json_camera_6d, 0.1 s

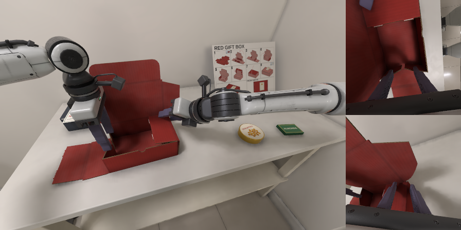R -23 4 515, -56 10 82, 81 25 52, 42. L -214 76 429, -1 76 65, 26 63 -74, 63. Base. Head -16 39. Camera 412, 0 -78 -63
{"right": {"position": [-0.023, 0.004, 0.515], "rotation": [0.158, -0.963, 0.218, 0.815, 0.252, 0.522], "gripper": 0.042}, "left": {"position": [-0.214, 0.076, 0.429], "rotation": [0.966, -0.161, 0.201, 0.257, 0.627, -0.735], "gripper": 0.063}, "base": [0.000, 0.000, 0.000], "head": [-0.281, 0.680]}

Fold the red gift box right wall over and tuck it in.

{"right": {"position": [-0.035, 0.013, 0.518], "rotation": [-0.028, -0.992, 0.119, 0.927, 0.019, 0.375], "gripper": 0.042}, "left": {"position": [-0.215, 0.086, 0.437], "rotation": [0.966, -0.164, 0.200, 0.258, 0.624, -0.738], "gripper": 0.064}, "base": [0.000, 0.000, 0.000], "head": [-0.281, 0.680]}
